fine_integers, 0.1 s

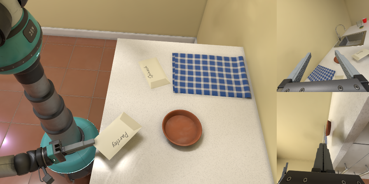R 273 -231 62, 91 40 1, 1 0 -100, 1. L 343 200 394, 71 -70 -7, -67 -63 -40, 80. Camera 448 -529 829, -4 56 -83, 100 9 1
27307,-23102,6244,-13768,8912,-9047,57,34262,19995,39411,17625,-11925,19503,8000

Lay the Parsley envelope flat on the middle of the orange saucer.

28236,-22893,6754,-13885,8870,-8976,0,34279,19997,39403,17627,-11927,19499,8000
